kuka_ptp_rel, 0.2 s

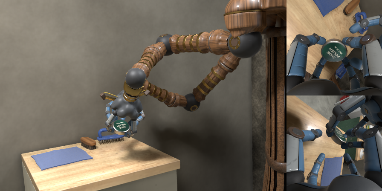R joints 21 41 -59 100 74 -74 28, 630 192 179, -5 82 -57, 90 28 34, 99, tips 0 -60 179, 60 0 179, 0 59 179, -60 0 179. L joints -40 94 109 129 -54 -100 55, 616 252 163, 44 -43 -79, 69 -41 60, 73, tips 0 46 178, 47 0 178, 0 -47 178, -46 0 178. Torso joints 395. Camera 115 1513 476, 29 -95 -13, -96 -29 -6

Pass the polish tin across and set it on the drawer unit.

R: PTP_REL {A1 -2.18, A2 -0.21, A3 -0.16, A4 -1.22, A5 -1.32, A6 1.61, A7 0.38}
R: GRIP(98.2)
R: SET_thumb({thumb_x 0.0, thumb_y 1.7, thumb_z -0.5})
R: SET_index({index_x -2.0, index_y 0.0, index_z 0.0})
R: SET_middle({middle_x 0.0, middle_y -2.0, middle_z 0.0})
R: SET_ring({ring_x 2.0, ring_y 0.0, ring_z 0.0})
L: GRIP(57.9)
